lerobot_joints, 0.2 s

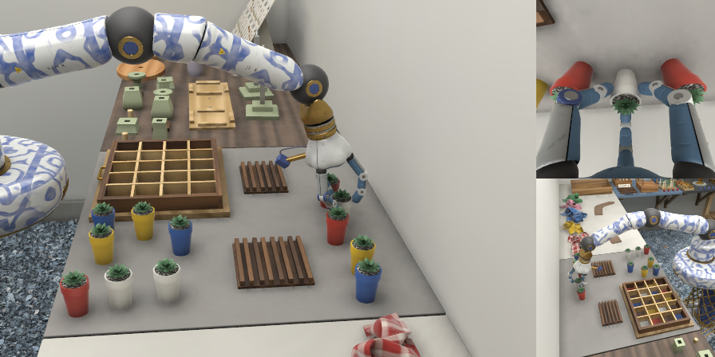R joints 7 69 14 45 -19 49 -45, 773 -31 53, 30 -5 -95, 60 79 15, 41, tips 0 -28 147, 25 14 146, -25 15 146. Torso joints 542. Base. Camera 474 -1111 639, 12 89 -44, 99 -13 2
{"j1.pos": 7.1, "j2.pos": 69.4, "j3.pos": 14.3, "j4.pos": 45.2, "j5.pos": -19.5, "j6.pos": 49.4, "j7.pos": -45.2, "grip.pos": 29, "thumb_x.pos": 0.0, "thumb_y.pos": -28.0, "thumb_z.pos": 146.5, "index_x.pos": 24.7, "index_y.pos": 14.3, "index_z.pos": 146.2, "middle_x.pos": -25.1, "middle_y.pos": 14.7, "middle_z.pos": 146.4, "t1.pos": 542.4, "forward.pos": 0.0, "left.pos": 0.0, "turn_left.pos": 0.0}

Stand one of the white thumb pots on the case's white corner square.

{"j1.pos": 7.1, "j2.pos": 67.8, "j3.pos": 14.3, "j4.pos": 46.3, "j5.pos": -19.3, "j6.pos": 49.9, "j7.pos": -45.0, "grip.pos": 18, "thumb_x.pos": 0.0, "thumb_y.pos": -19.6, "thumb_z.pos": 143.8, "index_x.pos": 15.9, "index_y.pos": 8.6, "index_z.pos": 142.6, "middle_x.pos": -13.0, "middle_y.pos": 8.1, "middle_z.pos": 142.0, "t1.pos": 542.5, "forward.pos": 0.2, "left.pos": 0.0, "turn_left.pos": 0.0}
